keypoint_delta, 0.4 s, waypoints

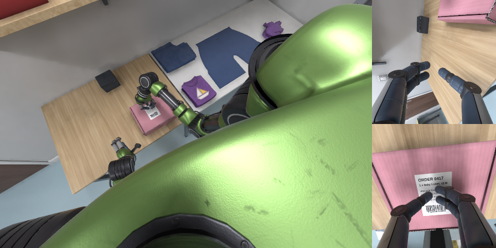R -242 744 363, 1 100 1, 84 -1 55, 5, tips 0 -11 145, 12 10 147, -12 10 146. L -349 658 113, -59 45 67, 31 89 -33, 16, tips 0 17 145, 12 -16 146, -12 -16 146. Base. Camera 1629, 0 95 31, 100 0 0

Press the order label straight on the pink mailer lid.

R508508487500501500500501500t500500500i500500500m500500500 L500500500t500501500i500500500m500500500
